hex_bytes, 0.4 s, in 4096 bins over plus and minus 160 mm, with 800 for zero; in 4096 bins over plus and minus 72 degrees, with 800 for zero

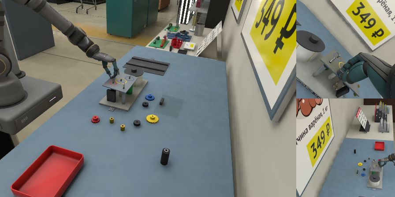R -125 417 816, 27 96 -9, 91 -29 -29, 6, tips 12 29 104, 17 47 106, 4 49 105. Base. Camera 528, 5 55 84, 100 -9 0

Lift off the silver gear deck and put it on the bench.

73C90A6157F67EF838FFF800800800800800800800800800800800800
